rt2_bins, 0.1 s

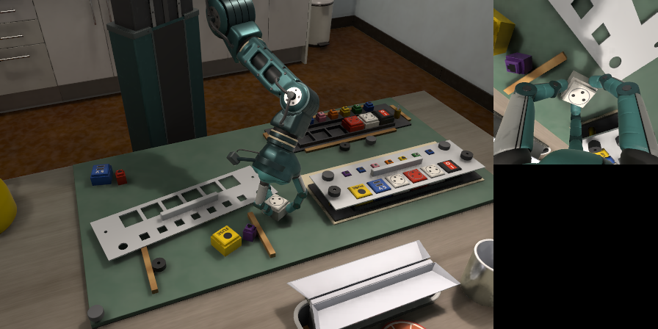R 410 -157 788, 0 0 -100, 0 100 0, 41, tips 0 -22 149, 28 16 152, -27 16 152. Base. Camera 827 -754 1457, -51 61 -61, 77 64 -1

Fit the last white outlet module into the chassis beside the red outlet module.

0 128 131 136 128 128 128 210 128 128 128 128 128 128 128 128 128 128 128 128
